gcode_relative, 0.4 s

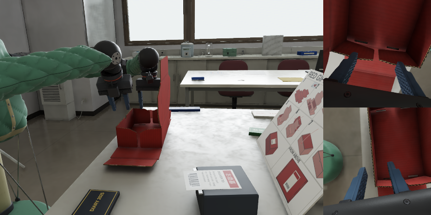R 718 78 903, -10 42 -90, 93 35 6, 39. L 733 294 847, 0 0 -100, -97 -23 0, 71. Base. Camera 1190 -664 1142, -37 89 -28, 92 38 -3

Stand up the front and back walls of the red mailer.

T1 G91 G1 X31.2 Y-40.9 Z5.3 A-8.4 B-12.0 C23.7 S46.2
T2 G91 G1 X0.0 Y0.4 Z-0.2 A0.0 B0.0 C0.0 S72.2
